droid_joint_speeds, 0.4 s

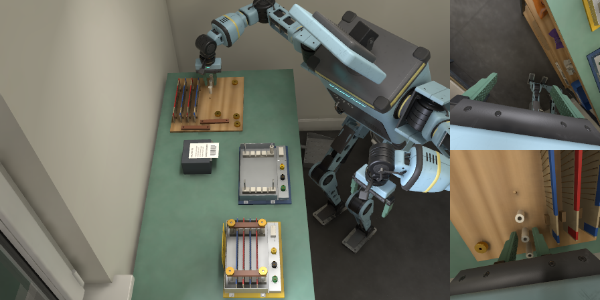R joints 106 104 -85 101 91 -80 -50, 327 -627 39, 0 0 -100, 74 -68 0, 31. L joints 141 65 -92 117 106 -101 54, 429 317 202, -1 0 -100, 0 -100 0, 110. Torso joints 354. Base. Camera 1243 714 1445, -38 -53 -76, -76 64 -7

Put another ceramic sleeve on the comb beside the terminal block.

[0.00, 0.00, 0.00, 0.00, 0.00, 0.00, 0.00, 1.00, 0.00, 0.00, 0.00, 0.00, 0.00, 0.00, 0.00, 0.00, 0.000, 0.000, 0.000, 0.000]
